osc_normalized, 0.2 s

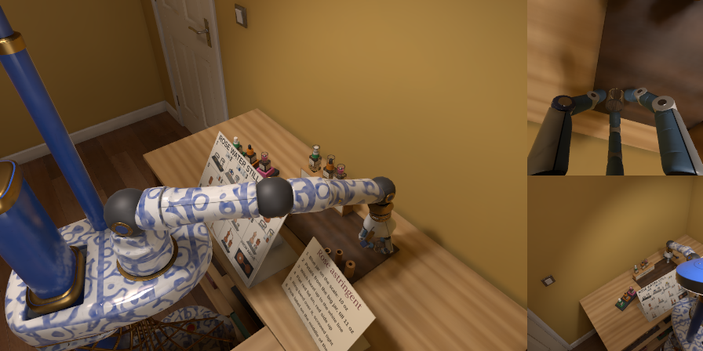R 730 -74 33, 16 -2 -99, -6 100 -3, 32, tips 0 -24 147, 20 12 147, -22 12 147. Base. Camera 217 -645 978, 19 71 -68, 96 -29 -4

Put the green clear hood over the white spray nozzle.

[0.000, 0.000, -0.008, 0.000, 0.000, 0.000, 0.67, 0.000, 0.020, 0.000, -0.018, -0.010, 0.000, 0.021, -0.008, 0.000, 0.000, 0.000, 0.000]
